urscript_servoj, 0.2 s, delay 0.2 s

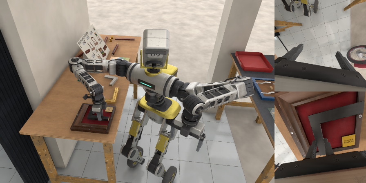R joints 94 61 -97 136 89 -86 -43, 305 -203 46, 0 0 -100, -88 -47 0, 25. L joints -4 122 21 109 126 -93 27, 343 353 246, 0 0 -100, 0 100 0, 110. Torso joints 361. Base. Camera 946 522 970, -65 -45 -61, -58 82 1
servoj([1.6451, 1.0725, -1.6931, 2.3734, 1.5588, -1.5080, -0.7586]) # right
rq_move(197) # right
servoj([-0.0725, 2.1332, 0.3722, 1.8994, 2.1912, -1.6256, 0.4754]) # left
rq_move(0) # left
set_torso([0.361])
set_base([0.000, 0.000, 0.0000])

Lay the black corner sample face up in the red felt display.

servoj([1.6383, 1.0617, -1.7002, 2.3717, 1.5448, -1.5118, -0.7492]) # right
rq_move(211) # right
set_base([0.000, 0.000, 0.0001])
